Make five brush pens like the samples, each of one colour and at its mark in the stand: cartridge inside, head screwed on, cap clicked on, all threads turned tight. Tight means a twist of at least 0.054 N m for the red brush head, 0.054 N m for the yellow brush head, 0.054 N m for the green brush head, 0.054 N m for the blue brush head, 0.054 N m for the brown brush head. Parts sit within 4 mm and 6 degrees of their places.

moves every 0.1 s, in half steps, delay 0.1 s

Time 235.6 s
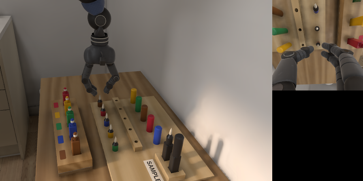C528 R469612451500600500402500480024t500476677i515522678m485522678e454475354

hold
R498500502
R498510502
R498522500
R498536500
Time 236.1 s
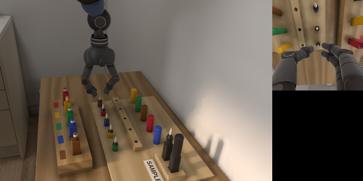C528 R469614451500600500402500480024t500476677i515522678m485522678e455477355

R496544502
R496542502
R498532500
R498520500
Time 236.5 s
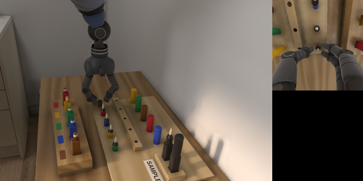C528 R469623451500600500402500480024t500476677i515522678m485522678e457483356

R498510502
R498504502
hold
hold
